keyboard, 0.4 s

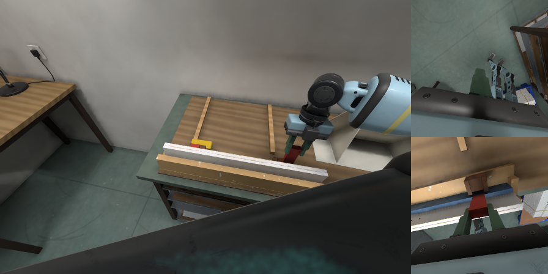R 294 438 325, -3 99 -17, 98 0 -21, 34. L -531 338 53, 6 99 -10, 85 0 53, 0. Base. Head -14 49. Camera 1429, 0 75 66, 100 0 0

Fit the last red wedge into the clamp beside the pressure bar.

R> f3 w1 x3
